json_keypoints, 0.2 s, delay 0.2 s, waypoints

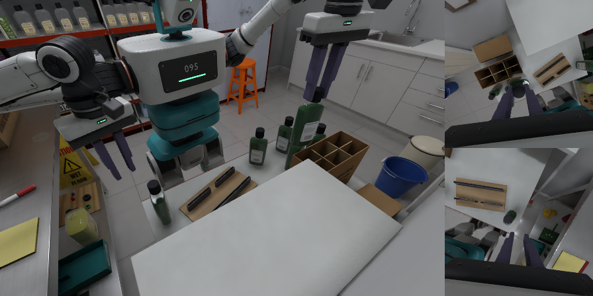R 310 -300 234, 0 0 -100, 20 -98 0, 26. L 491 157 366, -1 0 -100, -31 -95 0, 30. Base. Camera 729 -293 586, -62 43 -65, 59 81 -2
{"right": {"points": [310.5, -299.5, 354.0, 305.7, -277.1, 233.9, 315.1, -322.3, 234.0]}, "left": {"points": [491.7, 157.1, 485.9, 483.1, 133.2, 365.9, 498.8, 180.8, 365.8]}, "base": [0.0, 0.0, 0.000]}

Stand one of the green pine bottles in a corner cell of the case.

{"right": {"points": [309.9, -299.9, 354.7, 305.6, -277.0, 234.8, 314.8, -322.3, 234.7]}, "left": {"points": [522.3, 167.1, 485.9, 520.9, 145.3, 365.9, 524.6, 189.5, 366.0]}, "base": [-0.1, 0.0, 0.000]}
